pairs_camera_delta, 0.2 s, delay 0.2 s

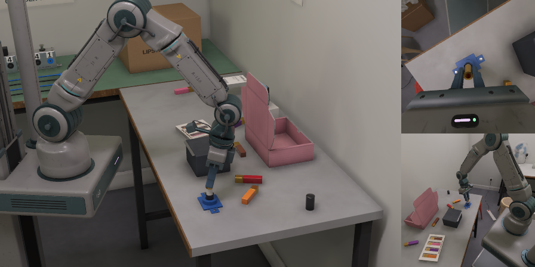R 28 132 1712, -20 87 46, 14 -44 89, 20. Base. Camera 941, -4 -90 -44

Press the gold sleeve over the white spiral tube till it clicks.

position x=-4 y=+2 z=+2 rotation rx=-1.6 ry=+5.4 rz=-11.0 grip=-8 | base forward=+0 left=+0 turn_left=+0.0
